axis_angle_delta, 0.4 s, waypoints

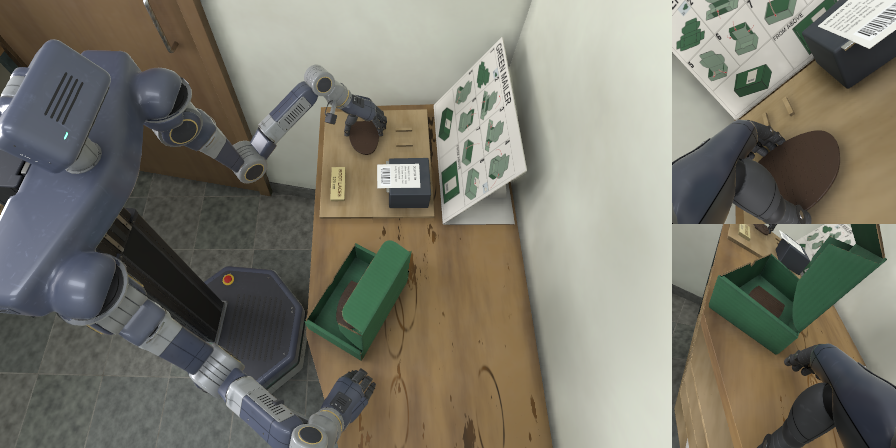R 501 -292 908, 3 5 -100, 43 90 5, 96, tips 15 -13 123, 21 106 124, 4 107 125, -13 107 121, -28 103 103. L 474 469 893, -1 0 -100, -99 -12 1, 87, tips 15 3 125, 21 -98 126, 4 -99 125, -13 -98 122, -28 -96 107. Base. Camera 584 -415 2022, -12 44 -89, 99 12 -8

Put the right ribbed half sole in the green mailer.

right position: 0.0 0.0 0.0; gripper: 9.6; thumb: 0.0 0.0 0.0; index: 0.0 0.0 0.0; middle: 0.0 0.0 0.0; ring: 0.0 0.0 0.0; little: 0.0 0.2 -0.1
left position: 0.1 0.1 6.5; rotation: 0.49 -0.81 0.32 0.2; gripper: 7.0; thumb: 0.0 -2.2 0.1; index: 0.0 1.1 0.2; middle: 0.0 0.5 0.0; ring: 0.0 0.4 0.1; little: 0.0 -0.1 0.0
base: 0.0 0.0 0.0
